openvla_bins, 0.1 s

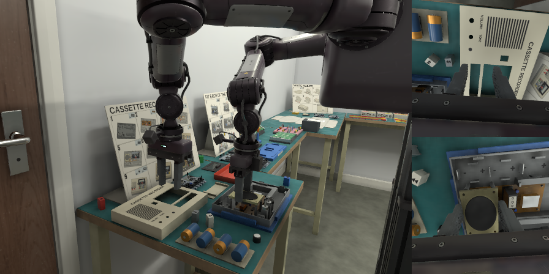R 105 159 776, -3 97 24, 48 -19 85, 55. L -97 122 733, -3 97 24, -87 -14 47, 39. Base. Camera 1183, 3 -97 -24

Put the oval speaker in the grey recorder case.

129 129 128 128 128 128 105 128 128 128 128 128 128 91 128 128 128
